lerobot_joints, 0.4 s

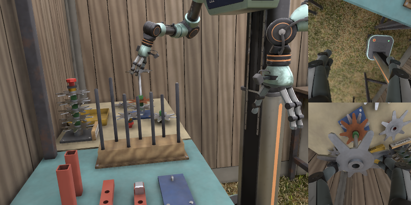R joints -24 49 128 24 -82 -23, 377 -398 256, 32 -21 -92, 61 79 3, 84, tips 0 -53 146, 12 44 147, -12 53 146. L joints -53 69 131 39 -62 134, 203 362 188, 0 0 -100, 0 -100 0, 126, tips 0 75 145, 12 -74 147, -12 -74 147. Torso joints 932. Base. Camera 755 866 422, -33 -91 -25, -93 36 -5
{"right_j1.pos": -23.8, "right_j2.pos": 48.7, "right_j3.pos": 128.4, "right_j4.pos": 23.7, "right_j5.pos": -82.5, "right_j6.pos": -23.1, "right_grip.pos": 67, "right_thumb_x.pos": 0.0, "right_thumb_y.pos": -53.1, "right_thumb_z.pos": 145.6, "right_index_x.pos": 11.5, "right_index_y.pos": 43.5, "right_index_z.pos": 146.7, "right_middle_x.pos": -11.5, "right_middle_y.pos": 53.4, "right_middle_z.pos": 146.2, "left_j1.pos": -53.3, "left_j2.pos": 68.8, "left_j3.pos": 131.3, "left_j4.pos": 39.0, "left_j5.pos": -62.5, "left_j6.pos": 133.9, "left_grip.pos": 100, "left_thumb_x.pos": 0.0, "left_thumb_y.pos": 75.1, "left_thumb_z.pos": 145.4, "left_index_x.pos": 11.5, "left_index_y.pos": -74.1, "left_index_z.pos": 146.5, "left_middle_x.pos": -11.5, "left_middle_y.pos": -74.1, "left_middle_z.pos": 146.5, "t1.pos": 932.1, "forward.pos": 0.0, "left.pos": 0.0, "turn_left.pos": 0.0}

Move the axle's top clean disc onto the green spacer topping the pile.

{"right_j1.pos": -18.5, "right_j2.pos": 35.2, "right_j3.pos": 134.7, "right_j4.pos": 19.3, "right_j5.pos": -96.3, "right_j6.pos": -35.2, "right_grip.pos": 55, "right_thumb_x.pos": 0.0, "right_thumb_y.pos": -25.3, "right_thumb_z.pos": 143.5, "right_index_x.pos": 11.5, "right_index_y.pos": 25.4, "right_index_z.pos": 144.7, "right_middle_x.pos": -11.5, "right_middle_y.pos": 26.9, "right_middle_z.pos": 145.2, "left_j1.pos": -53.5, "left_j2.pos": 69.3, "left_j3.pos": 131.2, "left_j4.pos": 39.1, "left_j5.pos": -62.0, "left_j6.pos": 134.2, "left_grip.pos": 100, "left_thumb_x.pos": 0.0, "left_thumb_y.pos": 75.1, "left_thumb_z.pos": 145.4, "left_index_x.pos": 11.5, "left_index_y.pos": -74.1, "left_index_z.pos": 146.5, "left_middle_x.pos": -11.5, "left_middle_y.pos": -74.1, "left_middle_z.pos": 146.5, "t1.pos": 932.2, "forward.pos": 0.0, "left.pos": 0.0, "turn_left.pos": 0.0}
